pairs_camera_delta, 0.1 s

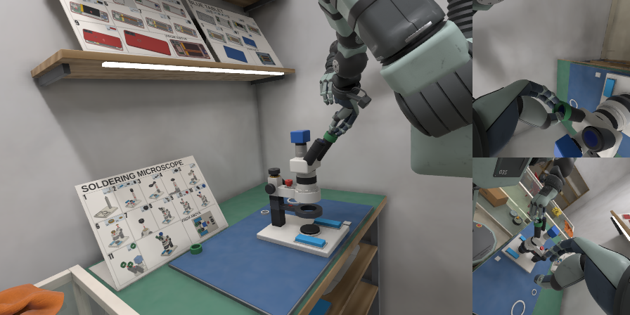R 331 -194 907, 11 98 18, -71 20 -68, 38, tips 13 14 105, 20 64 105, 5 64 105, -8 34 55. L 274 -73 735, -36 77 52, -80 4 -60, 15, tips 11 -25 104, 20 -53 105, 5 -53 105, -8 -34 56. Base. Camera 420, -11 -98 -18

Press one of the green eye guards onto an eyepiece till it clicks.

R: position x=-2 y=+1 z=+3 rotation rx=-0.1 ry=+0.0 rz=-0.1 grip=-1 thumb thumb_x=+0 thumb_y=-1 thumb_z=+0 index index_x=+0 index_y=+0 index_z=+0 middle middle_x=+0 middle_y=+0 middle_z=+0 ring ring_x=+0 ring_y=+0 ring_z=+0 | L: position x=-7 y=+12 z=+6 rotation rx=-0.7 ry=+0.1 rz=-0.2 grip=-1 thumb thumb_x=+2 thumb_y=-1 thumb_z=+0 index index_x=+1 index_y=+0 index_z=+0 middle middle_x=+0 middle_y=+0 middle_z=+0 ring ring_x=+0 ring_y=+0 ring_z=+0 | base forward=+0 left=+0 turn_left=+0.0
